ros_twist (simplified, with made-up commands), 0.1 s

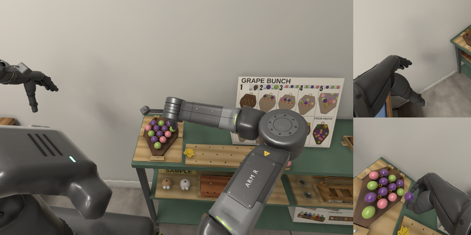R 546 -118 120, 8 0 -100, 100 5 8, 14, tips 15 27 124, 16 68 125, 7 43 67, -10 41 60, -22 40 54. L 466 332 290, 0 0 -100, -100 0 0, 96, tips 15 12 123, 21 -106 124, 4 -106 125, -13 -107 122, -28 -104 102. Base. Camera -26 -205 714, 71 10 -70, 11 -99 -2

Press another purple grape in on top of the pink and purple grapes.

right_twist: {linear: {x: 0.081, y: 0.216, z: -0.002}, angular: {x: 0.00, y: 0.00, z: 0.00}}
right_gripper: {position: 0.000}
right_thumb: {thumb_x: 0.000, thumb_y: 0.000, thumb_z: 0.000}
right_index: {index_x: 0.000, index_y: 0.000, index_z: 0.000}
right_middle: {middle_x: 0.000, middle_y: 0.000, middle_z: 0.000}
right_ring: {ring_x: 0.000, ring_y: 0.000, ring_z: 0.000}
right_little: {little_x: 0.000, little_y: 0.000, little_z: 0.000}
left_twist: {linear: {x: 0.000, y: 0.000, z: 0.000}, angular: {x: 0.00, y: 0.00, z: 0.00}}
left_gripper: {position: 0.096}
left_thumb: {thumb_x: 0.000, thumb_y: 0.000, thumb_z: 0.000}
left_index: {index_x: 0.000, index_y: 0.000, index_z: 0.000}
left_middle: {middle_x: 0.000, middle_y: 0.000, middle_z: 0.000}
left_ring: {ring_x: 0.000, ring_y: 0.000, ring_z: 0.000}
left_little: {little_x: 0.000, little_y: 0.000, little_z: 0.000}
cmd_vel: {linear: {x: 0.000, y: 0.000}, angular: {z: 0.00}}
